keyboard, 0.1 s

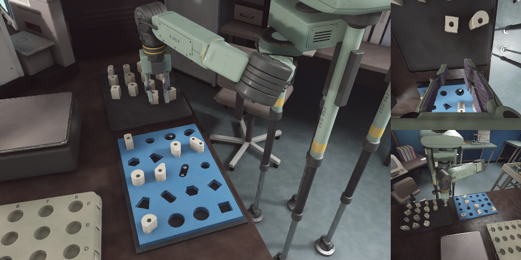R -116 571 860, 0 100 0, 98 0 20, 35. Base. Camera 659, 0 64 77, 100 0 0

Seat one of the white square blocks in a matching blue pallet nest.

> a6 w19 e1
